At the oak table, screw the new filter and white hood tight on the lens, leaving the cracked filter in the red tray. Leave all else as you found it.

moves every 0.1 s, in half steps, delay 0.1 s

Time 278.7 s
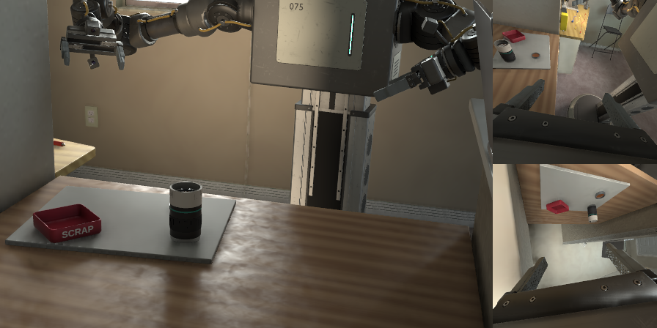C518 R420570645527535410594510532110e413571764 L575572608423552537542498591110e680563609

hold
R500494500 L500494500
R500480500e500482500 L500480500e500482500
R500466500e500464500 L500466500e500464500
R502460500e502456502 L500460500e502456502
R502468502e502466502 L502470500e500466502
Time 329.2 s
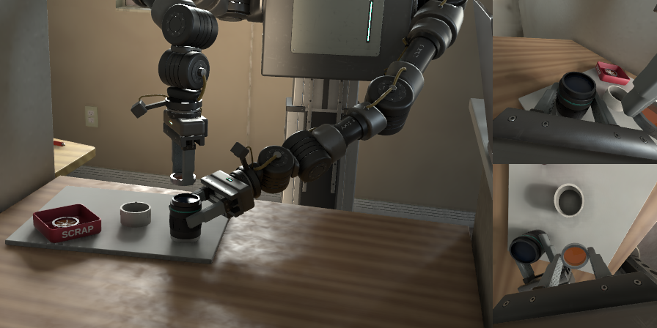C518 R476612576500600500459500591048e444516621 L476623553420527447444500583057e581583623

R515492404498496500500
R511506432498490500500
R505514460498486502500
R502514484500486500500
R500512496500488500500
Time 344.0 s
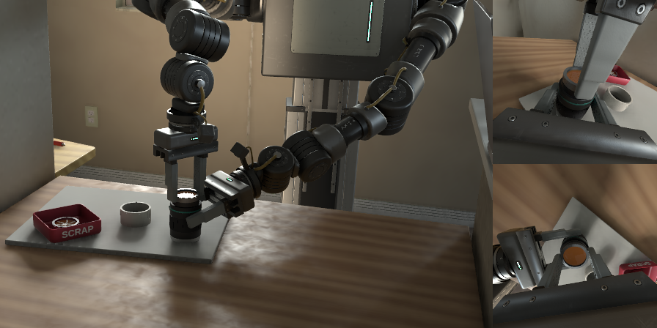C518 R479614555500600500418500443048e462527611 L476623553420527447445500583057e581583623

R498500498500610500500
R500500498500596502500e500498500
R498500498498578502500
R498500498498562502500
R498500500500548500500
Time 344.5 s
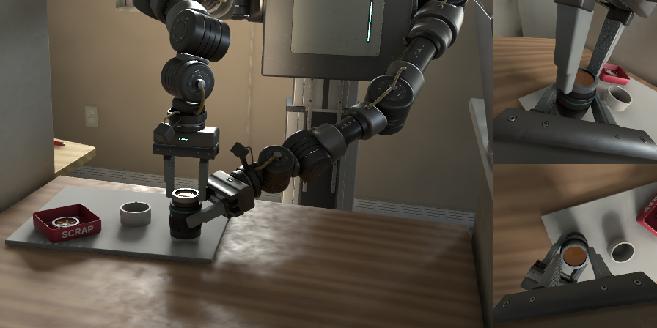C518 R479614555500600500402500521049e462527611 L476623553420528447445500584057e581582623

R500498500500536500500
R500498500500520500500
hold
hold
hold
hold
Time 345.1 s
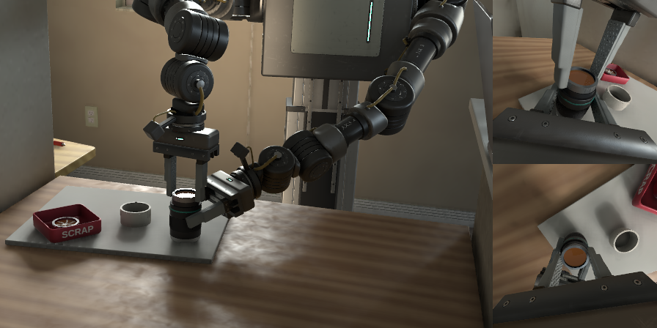C518 R479614554500600500408500540048e462528611 L476623553419528448446500584057e581582623

hold
R500498502
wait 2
R500498502500504500510
R500498500500504500508
R500498500500502500500
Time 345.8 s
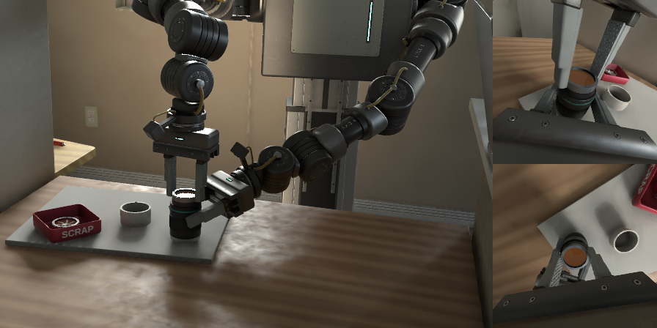C518 R479614555500600500408500540048e461528611 L476623553419528447446501584057e581583623

hold
R502498500
R502494500
R500488500
R500484502e498484502
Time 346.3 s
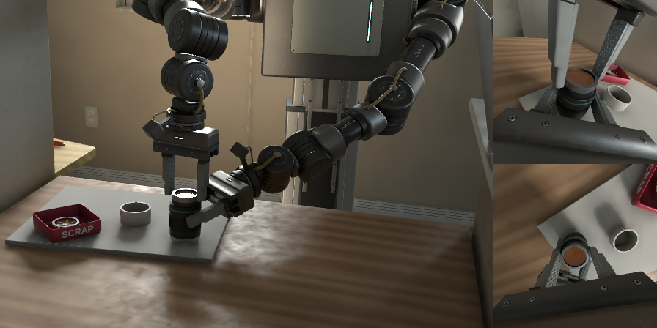C518 R479613554500600500409500541056e461528611 L476623553420527447445500583057e581583623

R500480502500494500500e502472502
R498480502500462500500e500466504
R492480504500424500522e496466506
R482482512500396500500e486464510
R472486518500384500500e476462516
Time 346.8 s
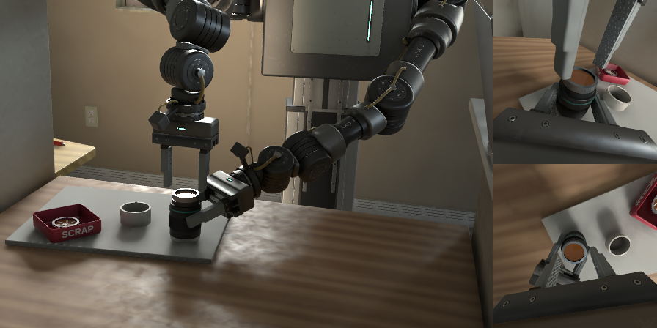C518 R478609555500600500401500517056e461522611 L476623553420527447445500583057e581583623

R460492525500380500500e464470521
R454496531500378500500e454478525
R447504535500378500500e444496527
R443512537500378500500e440508529
R443524539500380500500e442514529
